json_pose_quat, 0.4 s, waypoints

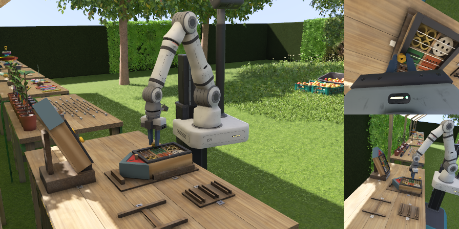R 216 -344 105, 0 0 -100, 79 61 -1, 23. Base. Camera 1553 -737 594, -91 33 -25, 35 94 -2
{"arm": {"position": [0.216, -0.344, 0.105], "rotation": [0.001, -0.440, -0.898, 0.002], "gripper": 0.023}, "base": [0.000, 0.000, 0.000]}

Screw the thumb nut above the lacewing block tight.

{"arm": {"position": [0.216, -0.345, 0.106], "gripper": 0.034}, "base": [0.000, 0.000, -0.001]}
